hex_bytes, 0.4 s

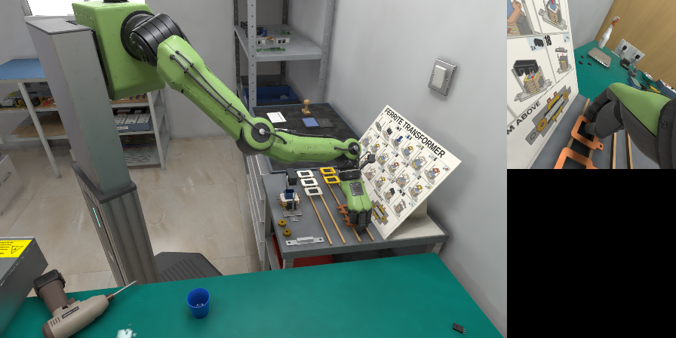R 310 653 707, 6 100 -1, 12 -2 -99, 4, tips 15 38 124, 23 58 125, 6 58 125, -10 38 62. Base. Camera 1519, 0 54 84, 100 1 0

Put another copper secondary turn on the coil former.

7927DC6FD7508946E3FFF800800800800800800800800800800800800800800800
